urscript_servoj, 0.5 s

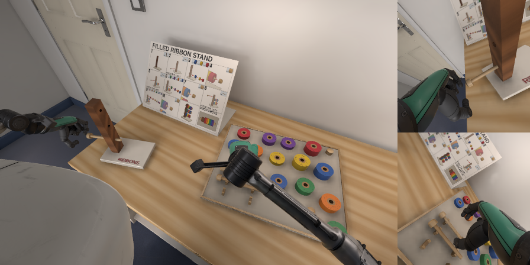R joints 64 56 -51 128 34 -86 50, 532 -186 86, 13 -16 -98, 99 10 11, 57, tips 15 11 124, 23 82 126, 6 83 125, -10 40 66, -21 39 60. L joints 82 84 -72 98 87 -47 15, 567 406 64, 0 -16 -99, -100 4 0, 18, tips 16 -24 106, 17 -71 108, 6 -43 74, -10 -41 65, -22 -39 59. Torso joints 148. Base. Camera 178 -152 601, 67 17 -72, 20 -98 -4
servoj([1.1084, 0.9749, -0.8924, 2.2353, 0.5915, -1.5051, 0.8664]) # right
rq_move(104) # right
set_thumb([0.015, 0.011, 0.124]) # right
set_index([0.023, 0.082, 0.126]) # right
set_middle([0.006, 0.083, 0.125]) # right
set_ring([-0.010, 0.040, 0.066]) # right
set_little([-0.021, 0.039, 0.060]) # right
servoj([1.4266, 1.4636, -1.2564, 1.7180, 1.5197, -0.8285, 0.2616]) # left
rq_move(206) # left
set_thumb([0.016, -0.024, 0.106]) # left
set_index([0.017, -0.071, 0.108]) # left
set_middle([0.006, -0.043, 0.074]) # left
set_ring([-0.010, -0.041, 0.065]) # left
set_little([-0.022, -0.039, 0.059]) # left
set_torso([0.148])
set_base([0.000, 0.000, 0.0000])

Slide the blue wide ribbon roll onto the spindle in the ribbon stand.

servoj([1.0403, 1.2033, -0.7195, 2.0555, 0.7891, -1.3459, 0.8359]) # right
servoj([1.4210, 1.4745, -1.2562, 1.7182, 1.5494, -0.8221, 0.2410]) # left
rq_move(205) # left
set_middle([0.006, -0.044, 0.074]) # left
set_ring([-0.010, -0.040, 0.066]) # left
set_little([-0.021, -0.039, 0.059]) # left
set_base([0.000, 0.000, 0.0003])
